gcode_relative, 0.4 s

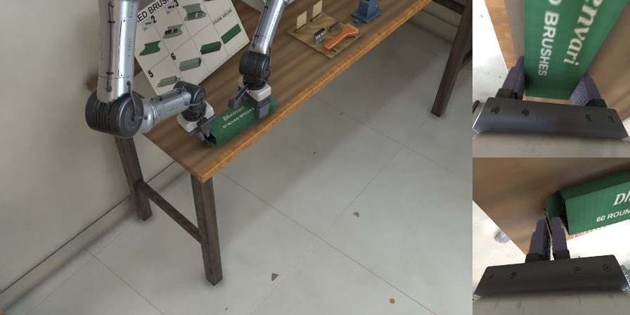R 64 -125 56, -2 17 -99, -2 99 17, 7. L 52 81 25, 0 1 -100, -100 -6 0, 62. Base. Camera 1086 -693 1378, -52 35 -78, 59 81 -3

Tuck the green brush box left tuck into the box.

T1 G91 G1 X2.9 Y-24.6 Z-14.9 A27.6 B8.4 C-7.8 S31.8
T2 G91 G1 X0.0 Y0.0 Z0.0 A0.0 B0.0 C0.0 S52.2
